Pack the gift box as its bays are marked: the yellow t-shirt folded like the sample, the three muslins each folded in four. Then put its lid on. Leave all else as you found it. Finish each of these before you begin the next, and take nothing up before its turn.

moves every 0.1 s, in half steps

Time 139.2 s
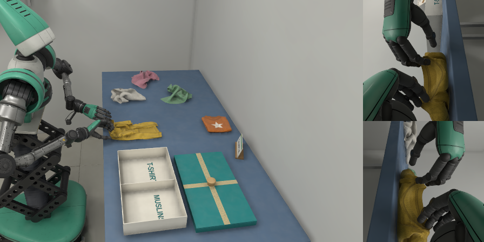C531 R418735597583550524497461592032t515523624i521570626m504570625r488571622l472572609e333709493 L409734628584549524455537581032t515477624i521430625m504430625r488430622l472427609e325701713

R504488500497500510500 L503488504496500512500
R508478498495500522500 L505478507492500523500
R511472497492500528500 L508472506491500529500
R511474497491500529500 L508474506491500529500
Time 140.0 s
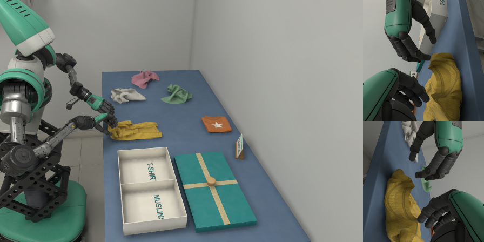C531 R420727596563575518508470595032t515523624i521570626m504570625r488571622l472572609e360694485 L410727630563575518444528578032t515477624i521430625m504430625r488430622l472427609e331691717

R510474498493500530500 L508474506491500529500
R513474498494502528500 L510474507491498529500
R524470501494506528500 L521474511489494528500
R535468507496510529500 L534472513488492527500
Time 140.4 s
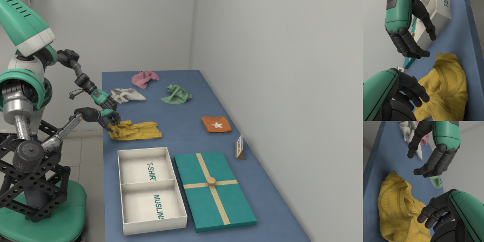C531 R423723595547587513515478596032t515523624i521570626m504570625r488571622l472572609e369690487 L412722631547587514438521576032t515477624i521430625m504430625r488430622l472427609e336684719

R543468509497512528500 L543470516488490527500
R544468510497512528500 L546468515489488526500
R543466509497512528500 L545468517489488526500
R543466509498512529500 L543468516489488526500
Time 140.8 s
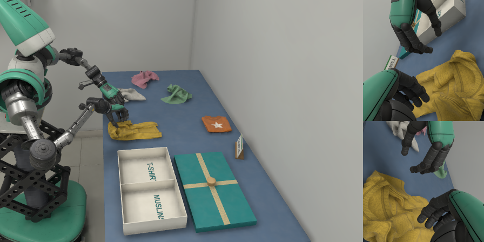C531 R431717597530595507526485595032t515523624i521570626m504570625r488571622l472572609e379693495 L420716634529595510429515569032t515477624i521430625m504430625r488430622l472427609e344681718

R544468507497512528500 L543470516489488526500
R544468507498512526500 L543470516488486523500
R547464509498518521500 L548464516490480519500
R553460510499526515500 L550460517492472516500e539482482
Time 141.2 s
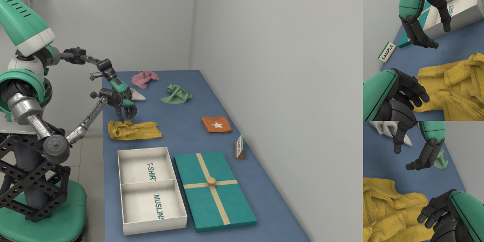C531 R438711598514599504535491593032t515523624i521570626m504570625r488571622l472572609e389693504 L428711637514599504422508562032t515477624i521430625m504430625r488430622l472427609e351678715

R555456511498530512500 L551458518493468512500e540480480
R555456511498530512500 L553458519494466511500e538480479
R557458512498530512500 L553458519494466511500
R552460512499528511500 L550460517496468512500
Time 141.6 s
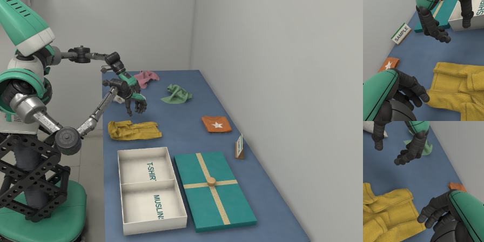C531 R450702601503600500556498583032t515523624i521570626m504570625r488571622l472572609e397689514 L439701641503600501409502541032t515477624i521430625m504430625r488430622l472427609e359674710

R535474507499518506500 L530476511499480506500
L512490504499492502500
R500498500500502500500
L498498499
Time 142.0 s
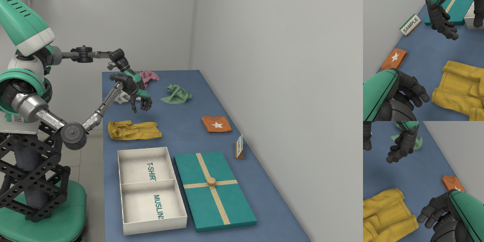C531 R455698602500600500563500578032t515523624i521570626m504570625r488571622l472572609e400687518 L443698643499600500405499532032t515477624i521430625m504430625r488430622l472427609e362673708

R498500499
L499502502501508498500t500503500i500497500m500497500r500497500l500497500
L495508502501520498500
L493514501500530500500m500498500r500497500
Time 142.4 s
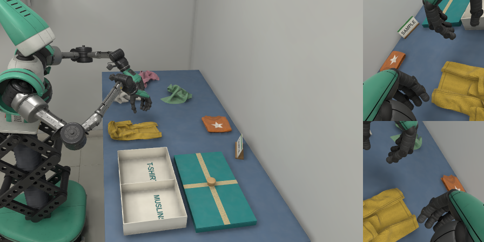C531 R455699601500600500563500578032t515523624i521570626m504570625r488571622l472572609e400687518 L443699643500600500407500538036t515479624i521428625m504427625r488428622l472425609e361673709

L492516502500534500500
L492516502500536500500
L492514502500536500500
L493514501498536499500
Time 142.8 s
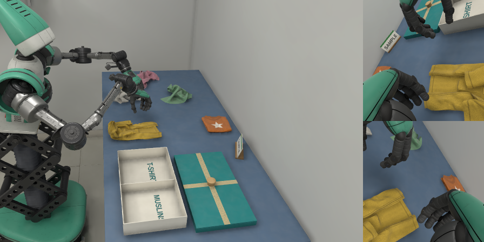C531 R455699602500600500563500578032t515523624i521570626m504570625r488571622l472572609e400687518 L441702643500600500419500559037t515479624i521427625m504427625r488426622l472425609e360675710

L492516502498534499500
L492516502500534500500
L492516502500534500500
L491514500500536500500
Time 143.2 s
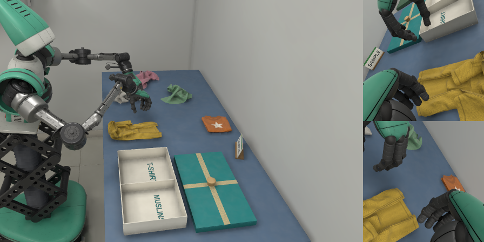C531 R455699602500600500563500578032t515523624i521570626m504570625r488571622l472572609e400687518 L440705644500600500436500577037t515479624i521427625m504427625r488426622l472425609e359677710

L493514501500536500500
L493514501500534500500
L492516502500534500500
L492516502500534500500
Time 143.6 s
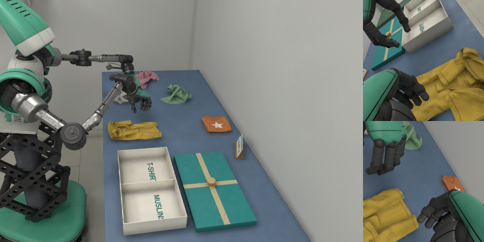C531 R455699601500600500563500578032t515523624i521570626m504570625r488571622l472572609e400687518 L438709644500600500457500590037t515479624i521427625m504427625r488426622l472425609e360679708

L492514502500534500500e511500492
L493512501500528500500
hold
L500500500500504500500
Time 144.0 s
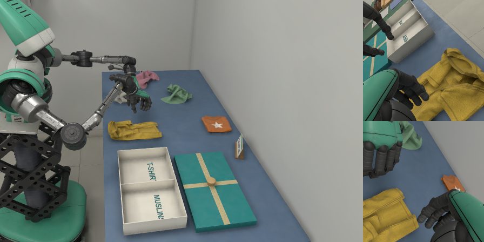C531 R455699601500600500563500578032t515523624i521570626m504570625r488571622l472572609e400687518 L437711644501600500474500597037t515479624i521427625m504427625r488426622l472425609e362679707

L500498500
hold
R496502498500498500500t500497500i500502500m500503500r500503500l500503500
R479516484500486500500i500503500
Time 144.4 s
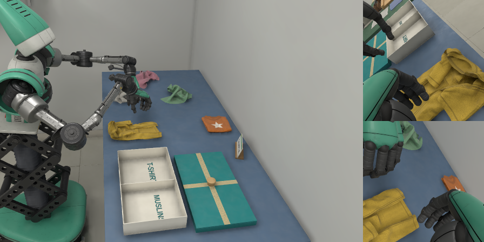C531 R454699601500600500563500578032t515523624i521571626m504570625r488571622l472573609e400687518 L437711644501600500474500597037t515479624i521427625m504427625r488426622l472425609e362679707

R461530468500474500500
R448540457500468500500
R447540456500468500500
R446540457500468500500
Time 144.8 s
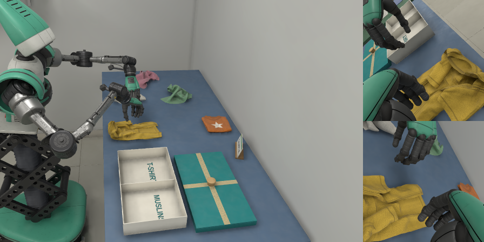C531 R444707593501600500544500590037t515521624i521573626m504573625r488573622l472575609e393691508 L437711644501600500474500597037t515479624i521427625m504427625r488426622l472425609e362679707

R453536461500468500500
R468524474
R487510491501492503500
hold
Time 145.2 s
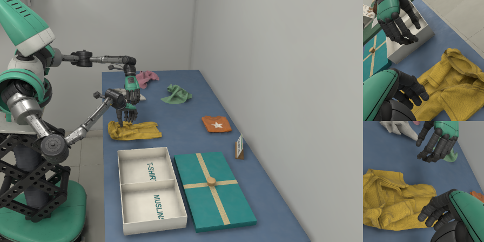C531 R438711589500600500532499595037t515521624i521573626m504573625r488573622l472575609e387691501 L437711644501600500474500597037t515479624i521427625m504427625r488426622l472425609e362679707

hold
hold
R496504503500506500500 L489504494500486500500
R493508505500512500500 L482508488500472500500
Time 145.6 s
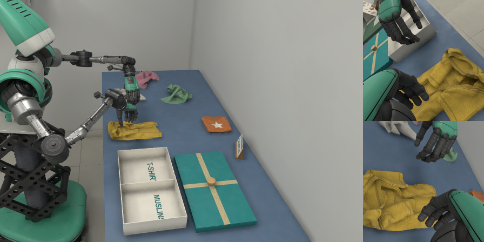C531 R438712589500600500535500594037t515521624i521573626m504573625r488573622l472575609e387691501 L436712643501600500468500595037t515479624i521427625m504427625r488426622l472425609e361679707

R489510508500516500500 L475512487500466500500
R489508508500516500500 L475510487500466500500
R490510506500516500500 L477512488500464500500
R490512506500516500500 L478512486500464500500
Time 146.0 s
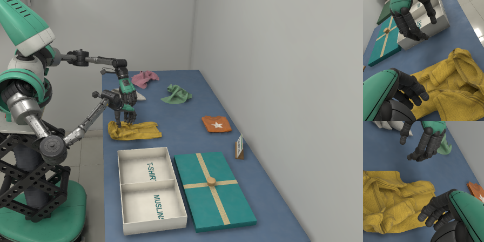C531 R436714591500600500545500589037t515521624i521573626m504573625r488573622l472575609e386692501 L432714641501600500446500584037t515479624i521427625m504427625r488426622l472425609e355680711

R490512506500516500500 L478512486500464500500
R489510508500516500500 L475512487500466500500
R489510508500516500500 L475512487500466500500
R489510508500516500500 L478510486500464500500
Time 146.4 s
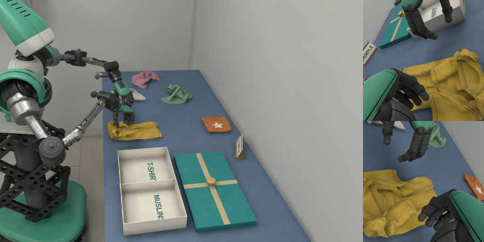C531 R434716592500600500555500584037t515521624i521573626m504573625r488573622l472575609e384694500 L427717638501600500427501569037t515479624i521427625m504427625r488426622l472425609e351681714

R490510506500516500500 L478512486500464500500
R490510506498516499500 L475512487499464502500e494500503
R489510508498516499500 L475512487501466503500
R489510508500514500500 L477510488502466501500
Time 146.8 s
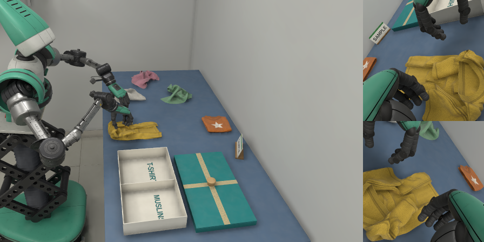C531 R432718594500600500564500577037t515521624i521573626m504573625r488573622l472575609e384695501 L422719636500600500413500549037t515479624i521427625m504427625r488426622l472425609e349681715

R491510509500514500500 L478512486500464500500
R492512507500516500500e499504502 L478512486500464500500
R490510506500516500500 L476512485500464500500
R490510506500516500500 L476512485500466500500
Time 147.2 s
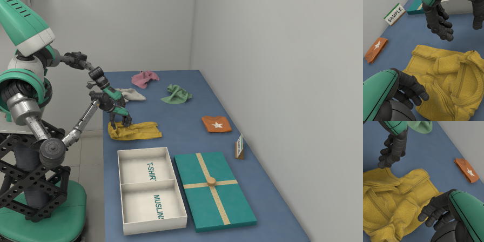C531 R431720595500600500571500570037t515521624i521573626m504573625r488573622l472575609e384696502 L418721633500600500404500528037t515479624i521427625m504427625r488426622l472425609e350685713

R489512508500516500500 L476512485500466500500
R489512508500514500500 L480514487500466500500
R492520507500510500500 L484522487500478500500
R494532506 L490534490
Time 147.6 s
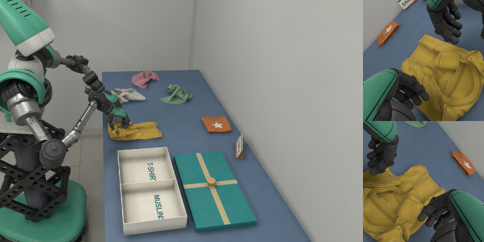C531 R429724596500600500578500563037t515521624i521573626m504573625r488573622l472575609e383699503 L414725630500600500400500507037t515479624i521427625m504427625r488426622l472425609e352689709

R495538504 L493542492
R495536504 L497542494
R496530503 L498534495
R499524502 L499526497
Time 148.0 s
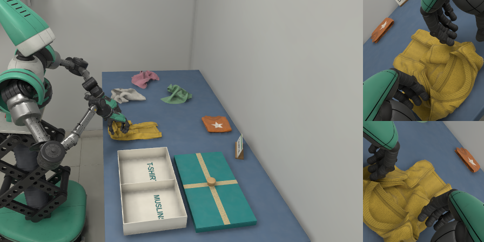C531 R428731597500600500578500563037t515521624i521573626m504573625r488573622l472575609e381701503 L413733629500600500400500507037t515479624i521427625m504427625r488426622l472425609e351692708

R500520500 L498520499e500500500
R500520500 L498520499
R500518500 L499518502
R500518500 L499518502
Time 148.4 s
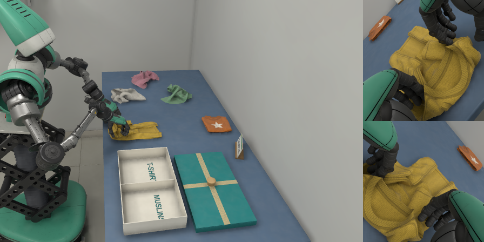C531 R428735597500600500578500563037t515521624i521573626m504573625r488573622l472575609e380702503 L413737629500600500400500507037t515479624i521427625m504427625r488426622l472425609e351693708

R498512499 L500510500
L500504500
hold
hold
L500498500
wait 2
L500498500
hold
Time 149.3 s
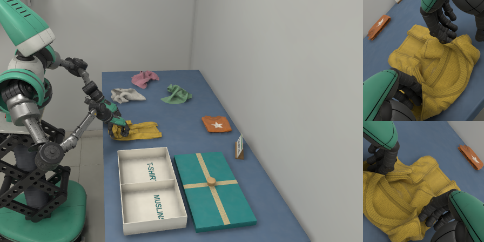C531 R428736597500600500578500563037t515521624i521573626m504573625r488573622l472575609e379702503 L413738629500600500400500507037t515479624i521427625m504427625r488426622l472425609e350693708

L500498500
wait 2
R500502500t500506500i500494500m500495500r500495500l501494500 L500500500t500495500i500504500m500505500r500505500l500505500
R499504502
R498504504i500494500r500495500l500494500 L500502500t500495500i500504500m500505500r500505500l500505500
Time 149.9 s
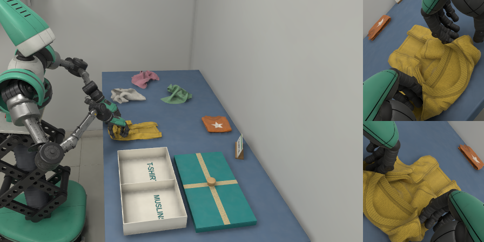C531 R428736597500600500578500563028t515525624i521568626m504569625r488569622l473570609e379703503 L413738629500600500400500507029t515475624i521431625m504431625r488431622l472429609e350693708

R500504504t500504500i500493500m500495500r500495500l500495500 Lt500496500i500504500m500505500r500505500l500505500
R501504503t500504500i500494500r500495500l500495500 L500502500t500497500i500504500m500505500r500505500l500505500
R499504502t500504500i500493499m500495500r500495500l500495500 L500502500t500497500i500504500m500505500r500505500l500505500
Rt500504500i500493499m500495500r500495500l500496500 Lt500496500i500504500m500505500r500505500l500505500
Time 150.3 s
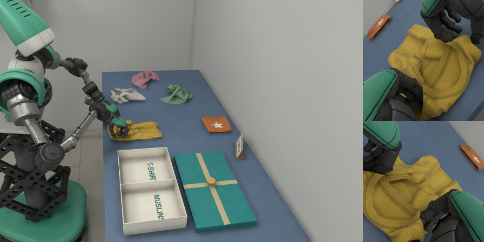C531 R428737598500600500578500563017t515530624i521561625m504564625r488563622l472564609e379703504 L413739629500600500400500507021t515472624i521435625m504437625r488436622l472435609e350694708

Rt500504500i500494500m500495500r500495500l500496500 Li500504500m500505500r500505500l500505500
Rt500504500m500495500r500495500l500496500 Lt500496500i500505500m500505500r500505500l500505500
Rt500504500i500495500m500495500r500495500l500496500 Lt500496500i500505500m500505500r500505500l500505500
Rt500505500i500494500m500495500r500495500l500496500 Lt500496500i500505500m500505500r500505500l501505500
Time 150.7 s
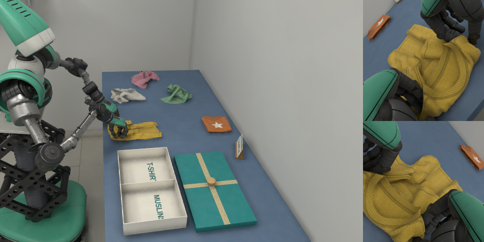C531 R428737598500600500578500563007t515534624i521555626m504557625r488557622l472559609e379703504 L413739629500600500400500507010t515467624i521441625m504443625r488443622l472441609e350694708

Rt500505500i500494500m500495500r500495500l500495500 Lt500496500i500505500m500505500r500505500l501505500
Rt500505500i500494499m500495500r500494500l500495500 Lt500496500i500505500m500505500r500505500l500505500
Rt500505500i500494498m500495500r500494500l500495500 Lt500496500i500505500m500505500r500505500l500505500
Rt500506500m500495500r500494500l500495500 Lt500496500i500505500m500505500r500505500l500505500
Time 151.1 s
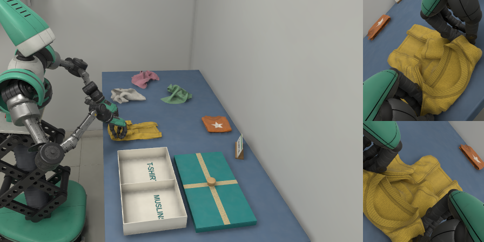C531 R428737598500600500578500563000t515536625i522551626m504552626r487550622l472553609e379703504 L413739629500600500400500507000t515463624i521446626m504449626r488449622l472447609e350694708

Rt500503499m500494499l501495500 Lt500496500i500505500m500505500r500505500l500505500
Rt501512496i498493498m500497498 Lt500495500i500506499
Rt503529488i497485494m501493496 Lt500494499i500506498
Rt505542478i497478489m501490494 Lt500493499i499503499
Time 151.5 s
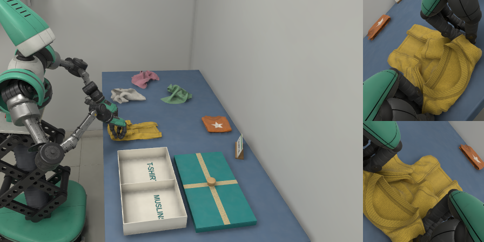C531 R428737598500600500578500563000t514537625i519551626m504550625r487547622l473549609e379703504 L413739629500600500400500507000t515463625i522449626m504451627r488453622l472451609e350694708

Rt507546474i498475487m501489493 Lt501481493i498511496m501507497
Lt504467484i497519492m501511494
Rm502491495 Lt506457475i497526487m501514492
Rt507540476
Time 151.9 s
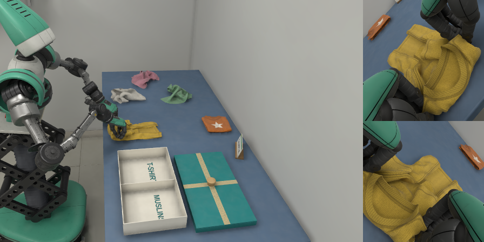C531 R428737598500600500578500563000t514542624i522553626m506545622r487547622l473549609e379703504 L413739629500600500400500507000t515461625i522450626m504453626r488453622l472451609e350694708

Lt506457475
hold
hold
R500492500 L502492501
R501482498 L503480504
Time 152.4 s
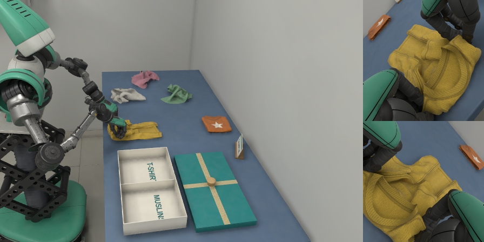C531 R428736598500600500578500563000t515542624i522553626m507545622r487547622l473549609e379703504 L414738629500600500400500507000t515461625i522449626m505452626r488453622l472451609e350694708

R501474498500502500500 L504472505
R501472498500504500500 L505470507501500503500
R501472498 L506470506
R501472498500502500500 L506468506
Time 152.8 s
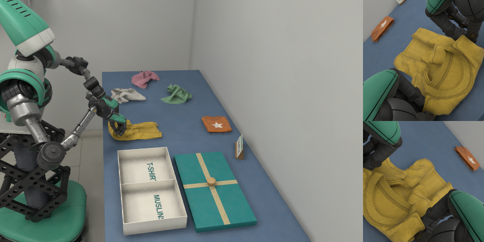C531 R428731597500600500579500561000t515542624i522553626m507545622r487547622l473549609e380702504 L415732630499600500400499507000t515461625i522449626m505452626r488453622l472451609e352691708

R503468499500504500500 L507466508
R504460500500506500500 L511460513500498500500
R505456503500508500500 L514456516
R505456503500508500500 L515454515
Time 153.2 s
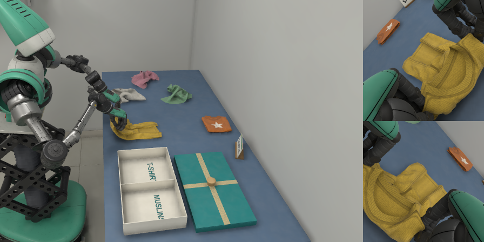C531 R429723598500600500582500558000t515542624i522553626m507545622r487547622l473549609e383701505 L417724633499600500400499506000t515461625i522449626m505452626r488453622l472451609e353689709

R506456501500508500500 L515456515
R508456502500508500500 L515454515e507474508
R507456504498508499500 L514456516
R507456504499508502500 L516454517
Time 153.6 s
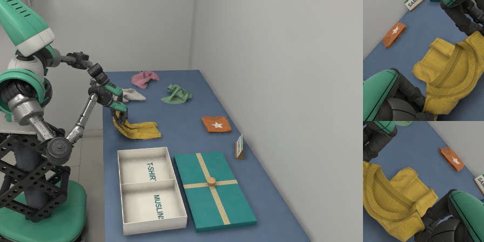C531 R430714598500600500585500553000t515542624i522553626m507545622r487547622l473549609e387699509 L420715636499600500400499506000t515461625i522449626m505452626r488453622l472451609e354684711

R505456503499508502500 L516456517
R506456501500508500500 L515456515
R510452503500508500500 L515452515
R514448503500506500500 L516448513
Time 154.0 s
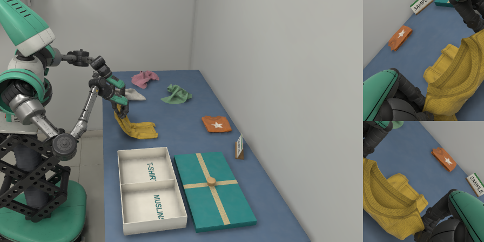C531 R432705599500600500588500548000t515542624i522553626m507545622r487547622l473549609e392697513 L423705639499600500400499506000t515461625i522449626m505452626r488453622l472451609e355680711

R516446504500506500500e529474522 L518446512500498500500
R516446504500506500500 L517446511500496500500
R515444506500506500500 L517444511
R515444506500506500500 L516444513500496500500
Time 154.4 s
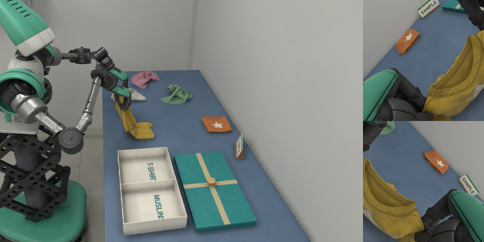C531 R436694599500600500590500545000t515542624i522553626m507545622r487547622l473549609e397692518 L426694641499600500400499504000t515460625i522449626m505452626r488453622l472451609e358676710

R515444506500506500500 L518446514
R516446504500506500500e525464520 L518446512
R516444504500506500500e526452511 L518446512500498500500
R516446504500506500500e525444504 L517444511500496500500
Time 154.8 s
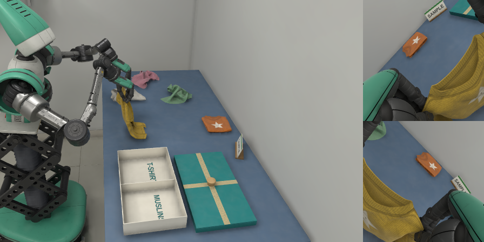C531 R439683601499600500591501541000t515542624i522553626m507545622r487547622l473549609e403685522 L430683644499600500400499502000t515460625i522449626m505452626r488453622l472451609e362672709

R512460504e517458502 L511460508
L504482505
R500494500501500498500 L501496503
hold
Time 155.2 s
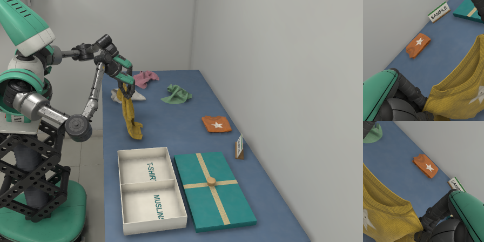C531 R440680601500600500592500540000t515542624i522553626m507545622r487547622l473549609e405680522 L431680645499600500400499502000t515460625i522449626m505452626r488453622l472451609e363669708

hold
R500500500
hold
L500500500
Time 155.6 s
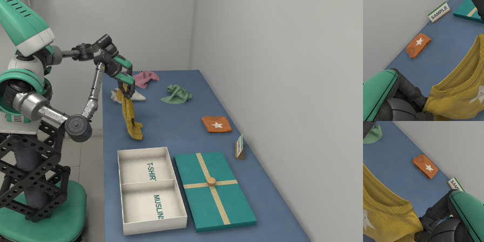C531 R440680601500600500592500540000t515542624i522553626m507545622r487547622l473549609e405680522 L431680645499600500400499501000t515460625i522449626m505452626r488453622l472451609e363669708

L500502500
hold
hold
hold
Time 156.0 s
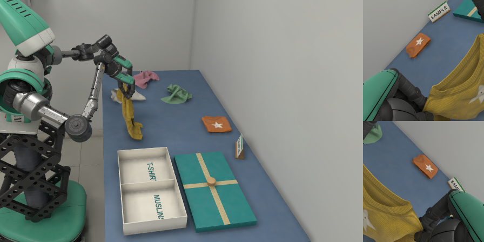C531 R440680601500600500592500540000t515542624i522553626m507545622r487547622l473549609e405680522 L431680645499600500400499501000t515460625i522449626m505452626r488453622l472451609e363669708

hold
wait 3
R498496499 L500494500
R498476499501502498500e506478497 L497476501499498497500
R496456498502504496500e510456494 L496456503500496496500e504476500
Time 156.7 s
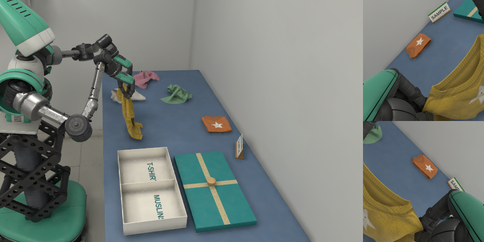C531 R440679601500600500592500540000t515542624i522553626m507545622r487547622l473549609e405679522 L431679645499600500400499501000t515460625i522449626m505452626r488453622l472451609e363669708

R497444496502504496500e509444491 L494442503501496494500
R496442495502504496500e507442490 L495440504501496494500
R496442495502504496500e506442492 L494442503501496494500
R497442496503504495500e504444493 L495442504500496496500
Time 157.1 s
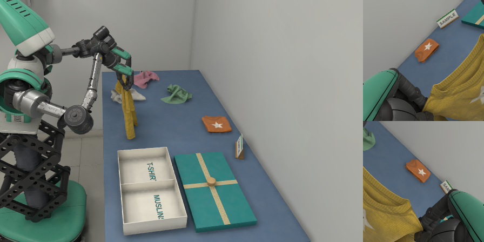C531 R439667600503600501593497537000t515542624i522553626m507545622r487547622l473549609e407667520 L430667646504600500400504498000t515460625i522449626m505452626r488453622l472451609e365663708

R497442496503504495500e501444494 L496440503500496496500
R496442495503504495500e499444493 L496442503500496496500
R496442495502504496500e498444495 L495444504501496494500
R497444496502504496500e497448496 L495446504501498494500e501466498
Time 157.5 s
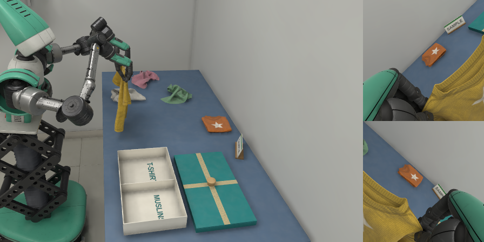C531 R439657600507600502594493534000t515542624i522553626m507545622r487547622l473549609e407656519 L430657646507600501400507496000t515460625i522449626m505452626r488453622l472451609e367658706

R498462499e496466498 L496464503500498496500e497472501
L497486501
L500498500
hold
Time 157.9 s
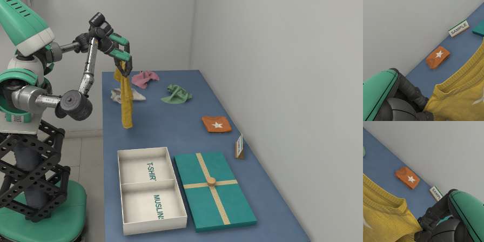C531 R439651599508600503594492533000t515542624i522553626m507545622r487547622l473549609e406652519 L429651647509600501401509494000t515460625i522449626m505452626r488453622l472451609e366654706

hold
hold
hold
hold
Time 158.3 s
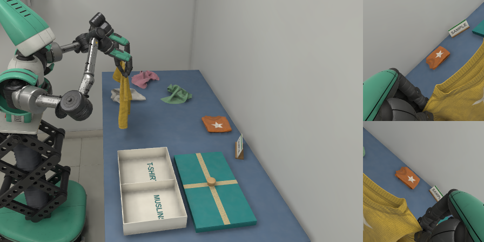C531 R439651599508600503594492533000t515542624i522553626m507545622r487547622l473549609e406652519 L430651647509600501401509494000t515460625i522449626m505452626r488453622l472451609e366654706

hold
hold
hold
hold
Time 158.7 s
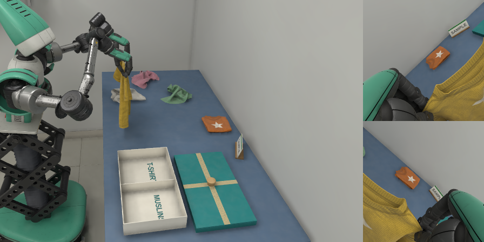C531 R439651599508600503594492533000t515542624i522553626m507545622r487547622l473549609e406652519 L430651647509600501401509494000t515460625i522449626m505452626r488453622l472451609e366654706

hold
hold
hold
hold
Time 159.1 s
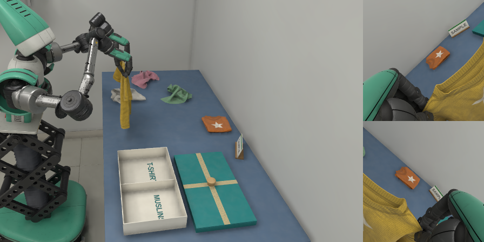C531 R439651599508600503594492533000t515542624i522553626m507545622r487547622l473549609e406652519 L430651647509600501401509494000t515460625i522449626m505452626r488453622l472451609e366654706

hold
hold
hold
hold
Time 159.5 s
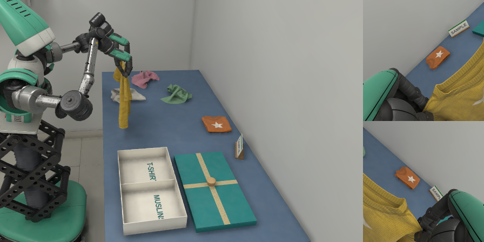C531 R439651599508600503594492533000t515542624i522553626m507545622r487547622l473549609e406652519 L430651647509600501401509494000t515460625i522449626m505452626r488453622l472451609e366654706

hold
hold
hold
hold
